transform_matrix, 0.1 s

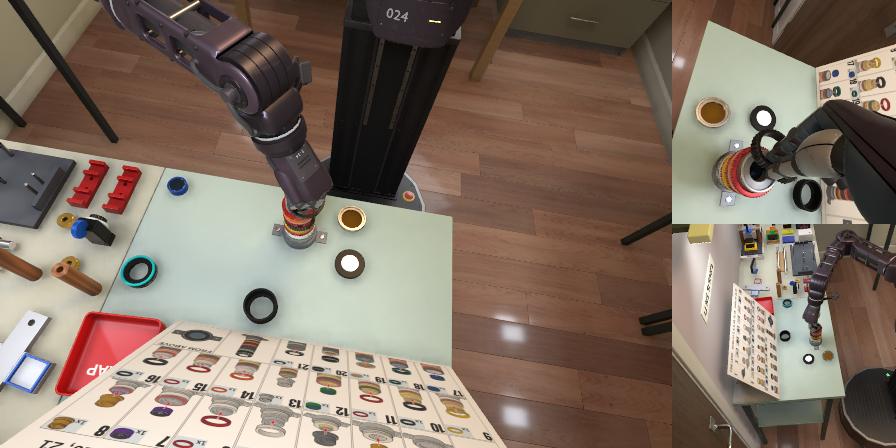R 432 -130 155, -13 -23 -97, 48 84 -26, 0, tips 13 34 106, 20 45 106, 6 45 107, -9 36 47, -18 35 42. Base. Camera 712 -69 621, -46 0 -89, -16 98 8
matrix: -0.867 0.482 -0.128 0.432 0.499 0.837 -0.225 -0.130 -0.002 -0.259 -0.966 0.155; gripper: 0.000; thumb: 0.013 0.034 0.106; index: 0.020 0.045 0.106; middle: 0.006 0.045 0.107; ring: -0.009 0.036 0.047; little: -0.018 0.035 0.042
base: 0.000 0.000 0.000

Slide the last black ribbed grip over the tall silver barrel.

matrix: -0.867 0.482 -0.127 0.429 0.499 0.837 -0.225 -0.136 -0.002 -0.258 -0.966 0.149; thumb: 0.014 0.054 0.100; index: 0.018 0.035 0.103; middle: 0.005 0.036 0.102; ring: -0.009 0.036 0.046; little: -0.018 0.034 0.043
